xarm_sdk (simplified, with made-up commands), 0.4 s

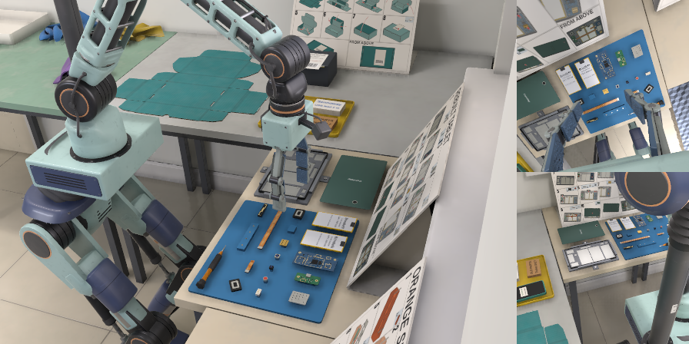R 549 -78 944, -1 0 -100, -14 -99 0, 90. Base. Camera 889 -959 1642, -35 75 -57, 93 37 -8
arm.set_servo_cartesian([549.5, -78.2, 943.5, 180.0, 0.5, -8.2])
arm.set_gripper_position(552)
base.move(0.0, 0.0, 0.0)

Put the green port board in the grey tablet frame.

arm.set_servo_cartesian([562.8, -103.5, 896.5, 179.9, 0.0, 0.2])
